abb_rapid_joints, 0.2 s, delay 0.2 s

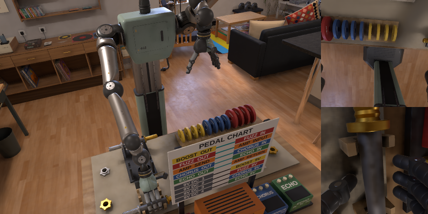R joints 60 13 -79 24 -35 -14 87, 777 -238 41, 47 2 -88, 88 0 47, 45, tips 0 -32 145, 23 31 147, 0 31 147, -23 31 147. L joints 144 30 -122 115 -69 40 -101, 460 155 499, 0 0 -100, 0 -100 0, 126, tips 0 76 145, 23 -74 147, 0 -74 147, -23 -74 147. Torso joints 920. Base. Camera 1327 -309 980, -78 21 -59, 32 95 -8
T_ROB_R: MoveAbsJ [60.3,12.8,-78.8,23.6,-35.0,-13.9,87.1], vmax, fine, tool0;
T_ROB_R: g_MoveTo 44.9;
T_ROB_R: Set_thumb [0.0,-31.6,145.0];
T_ROB_R: Set_index [23.0,31.1,146.5];
T_ROB_R: Set_middle [0.0,31.1,146.6];
T_ROB_R: Set_ring [-23.0,31.1,146.6];
T_ROB_L: MoveAbsJ [144.0,29.7,-122.5,115.0,-68.9,40.1,-100.6], vmax, fine, tool0;
T_ROB_L: g_MoveTo 126.1;
T_ROB_L: Set_thumb [0.0,75.7,144.9];
T_ROB_L: Set_index [23.0,-74.0,146.6];
T_ROB_L: Set_middle [0.0,-74.0,146.6];
T_ROB_L: Set_ring [-23.0,-74.0,146.6];
Set_torso [920.4];
Set_base [0.0,0.0,0.0];

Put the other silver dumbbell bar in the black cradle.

T_ROB_R: MoveAbsJ [60.3,12.3,-78.8,22.6,-34.7,-13.6,86.9], vmax, fine, tool0;
T_ROB_R: g_MoveTo 42.6;
T_ROB_R: Set_thumb [0.0,-29.5,144.9];
T_ROB_R: Set_index [23.0,29.1,146.5];
T_ROB_R: Set_middle [0.0,29.1,146.6];
T_ROB_R: Set_ring [-23.0,29.1,146.6];
T_ROB_L: MoveAbsJ [143.9,29.7,-122.5,114.8,-68.9,40.2,-100.7], vmax, fine, tool0;
Set_base [-0.1,0.0,0.0];
